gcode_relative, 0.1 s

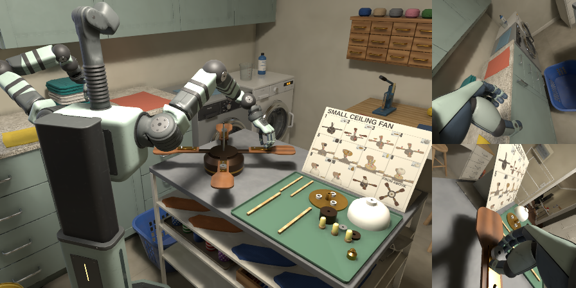R 472 -494 123, 0 0 -100, -43 -90 0, 25, tips 12 18 105, 17 57 105, 3 55 106, -11 49 102. L 426 330 283, 0 0 -100, -99 -17 0, 48, tips 13 -9 104, 17 -70 106, 4 -70 105, -10 -71 103. Base. Camera -811 -653 712, 87 26 -42, 28 -96 -1

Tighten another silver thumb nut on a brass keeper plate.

T1 G91 G1 X0.3 Y0.4 Z0.1 A0.0 B0.0 C0.0 S36.7
T1 M100 (thumb) -0.1 2.0 0.0
T1 M100 (index) 0.0 1.6 -0.2
T1 M100 (middle) 0.0 2.5 -0.9
T1 M100 (ring) 0.0 2.7 0.0
T2 G91 G1 X0.0 Y0.0 Z0.0 A0.0 B0.0 C0.0 S48.2
